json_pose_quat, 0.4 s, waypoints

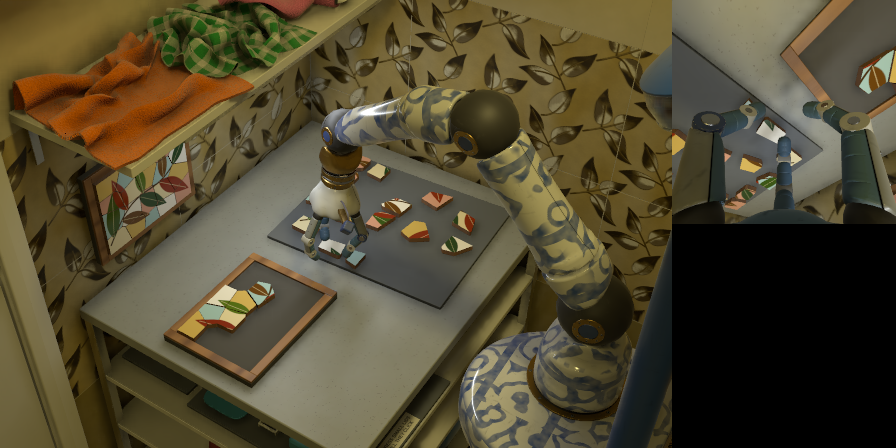R 553 -27 69, 7 8 -99, 96 28 9, 49, tips 0 -32 146, 28 17 147, -28 17 146. Base. Camera -162 1028 1206, 42 -63 -65, -84 -55 -1
{"arm": {"position": [0.553, -0.027, 0.069], "rotation": [0.004, 0.598, 0.799, 0.055], "gripper": 0.049, "thumb": [0.000, -0.032, 0.146], "index": [0.028, 0.017, 0.147], "middle": [-0.028, 0.017, 0.146]}, "base": [0.000, 0.000, 0.000]}

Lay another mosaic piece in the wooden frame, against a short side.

{"arm": {"position": [0.495, -0.146, 0.063], "rotation": [0.003, 0.414, 0.910, 0.014]}}
